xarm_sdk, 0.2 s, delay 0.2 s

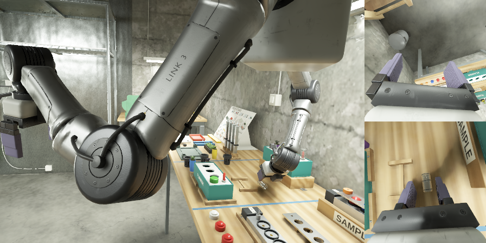R 31 -409 943, 39 -59 -71, -83 -55 0, 45. L 495 294 1194, 8 -7 -99, 10 -99 7, 94. Base. Camera -4 612 1345, 40 -90 -18, -91 -41 4
right.set_servo_cartesian([31.0, -408.5, 943.3, -179.6, -45.0, -56.6])
right.set_gripper_position(403)
left.set_servo_cartesian([495.2, 294.0, 1194.3, 175.7, -4.4, 6.0])
left.set_gripper_position(850)
base.move(0.0, 0.0, 0.0)

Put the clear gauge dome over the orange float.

right.set_servo_cartesian([33.5, -412.5, 923.7, -180.5, -44.8, -56.0])
left.set_servo_cartesian([495.2, 293.9, 1194.3, 175.7, -4.3, 6.0])
base.move(0.0, -0.1, 0.0)
